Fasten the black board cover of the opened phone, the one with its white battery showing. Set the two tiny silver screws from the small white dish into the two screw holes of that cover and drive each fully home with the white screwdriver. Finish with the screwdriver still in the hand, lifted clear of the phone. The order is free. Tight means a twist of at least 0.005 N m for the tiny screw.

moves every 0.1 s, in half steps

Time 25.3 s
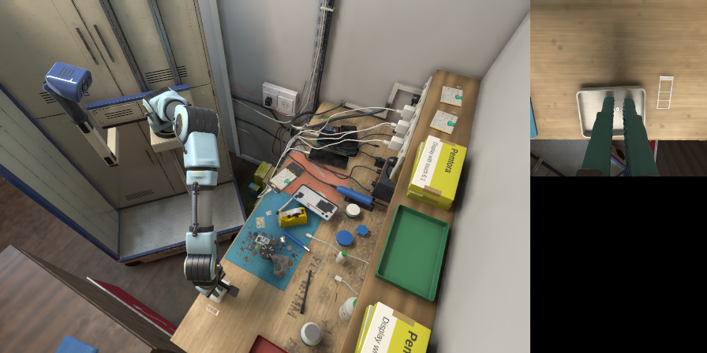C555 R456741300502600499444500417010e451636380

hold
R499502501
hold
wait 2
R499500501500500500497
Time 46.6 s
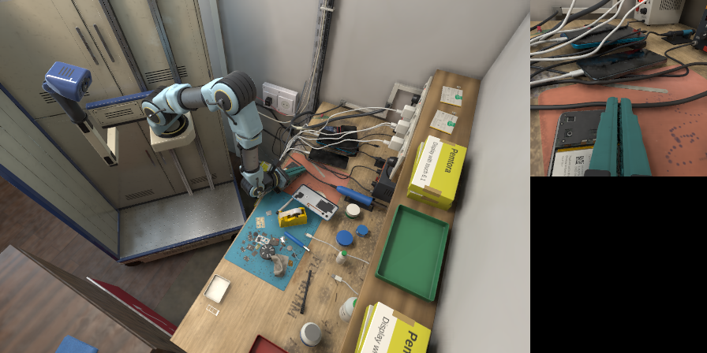C555 R534737420580531551553500415002e474632409

hold
hold
hold
hold
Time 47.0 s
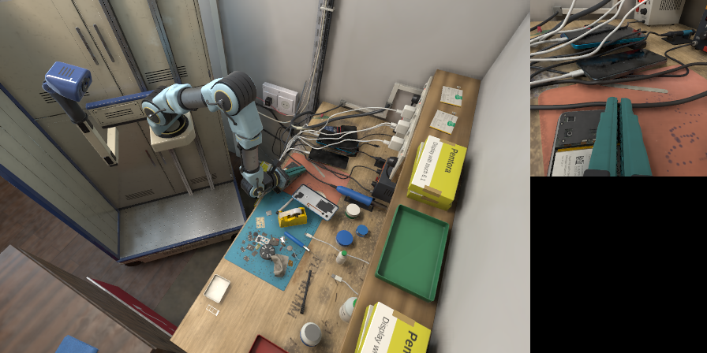C555 R534737420580530551554500416003e474632408

R497502500500500500510
R497502500500500500507
hold
hold
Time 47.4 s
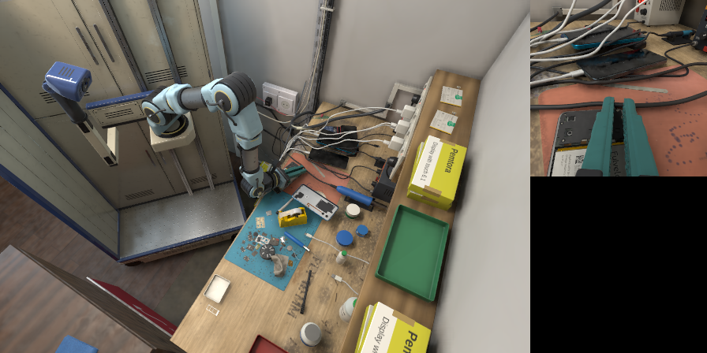C555 R534737420581530551554500416010e474632408

hold
hold
R497498500
R497492500
R494478498
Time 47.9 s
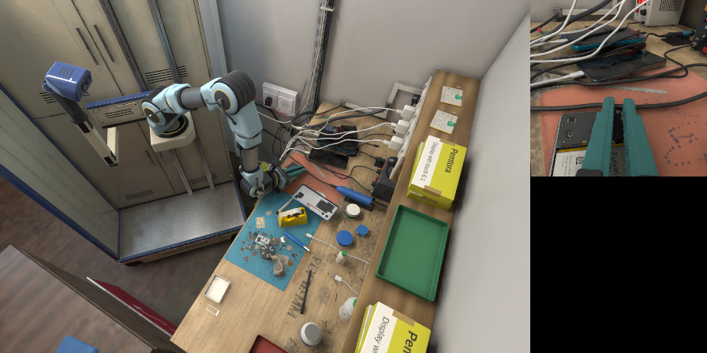C555 R533736420580530551554500416010e474631409

R487466491499502501500
R479456473500504506500
R472452456501508511500
R465458431500514518500
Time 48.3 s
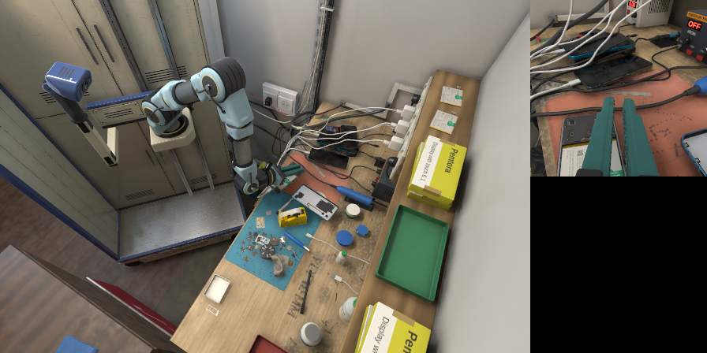C555 R528727412581536547549504413010e467621410

R462468413500518524500
R459476399500522530500
R456478393499524531500
R457478392499524531500
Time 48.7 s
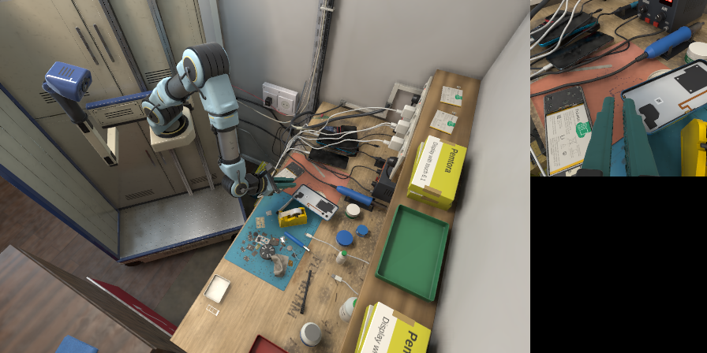C555 R519721389578553534532513406010e458611411

R458480390500526533500
R457482389499526534500
R455482391499524534500
R453486396499524531500
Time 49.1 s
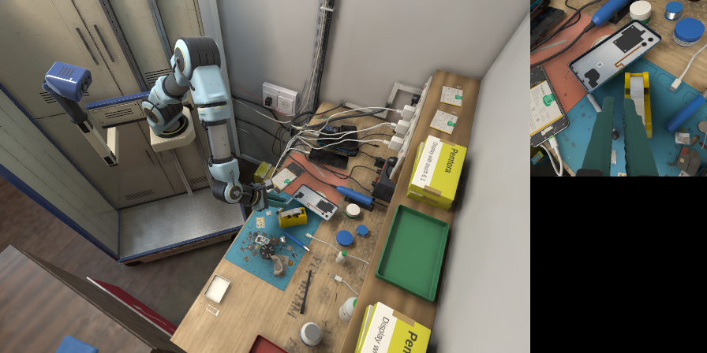C555 R510717365566572520510519402010e453607412

R449490404499524528500
R443500417499522528500
R436508427500522527500
R432516434499520526500
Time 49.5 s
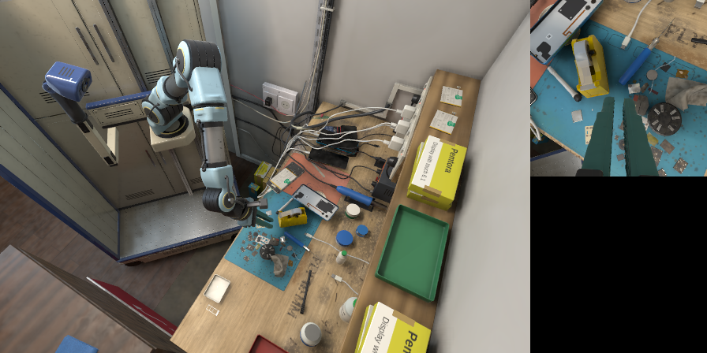C555 R497717346552585510489519402010e454608411

R430518437500518524500
R427520440500518524500
R426522442500520524500
R429522442500518524500
